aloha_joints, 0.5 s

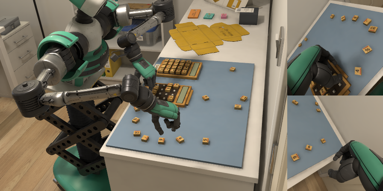R joints 116 82 -93 94 107 -63 -24, 550 -396 152, 1 0 -100, 83 55 1, 15, tips 14 26 125, 15 68 125, 7 44 74, -10 40 66, -21 39 59. L joints 110 13 -91 121 66 -88 90, 367 -99 97, -13 5 -99, -94 31 14, 16, tips 15 -25 124, 15 -68 125, 6 -43 74, -10 -40 66, -21 -39 60. Torso joints 156. Base. Camera 803 -1206 844, -31 78 -55, 95 31 -9
[1.920, 0.235, -1.582, 2.110, 1.156, -1.532, 1.576, 0.17, 0.015, -0.025, 0.124, 0.015, -0.068, 0.125, 0.006, -0.043, 0.074, -0.010, -0.040, 0.066, -0.021, -0.039, 0.060, 2.019, 1.437, -1.624, 1.647, 1.859, -1.108, -0.415, 0.15, 0.014, 0.026, 0.125, 0.015, 0.068, 0.125, 0.007, 0.044, 0.074, -0.010, 0.040, 0.066, -0.021, 0.039, 0.059, 0.156, 0.000, 0.000, 0.000]

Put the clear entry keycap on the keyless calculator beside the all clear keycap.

[1.845, -0.012, -1.583, 1.719, 1.181, -1.110, 0.810, 0.16, 0.015, -0.025, 0.124, 0.015, -0.069, 0.126, 0.006, -0.043, 0.074, -0.010, -0.040, 0.066, -0.022, -0.039, 0.059, 2.020, 1.438, -1.624, 1.648, 1.859, -1.108, -0.415, 0.15, 0.015, 0.027, 0.125, 0.015, 0.068, 0.126, 0.006, 0.044, 0.074, -0.010, 0.040, 0.065, -0.021, 0.039, 0.060, 0.156, 0.000, 0.000, 0.000]
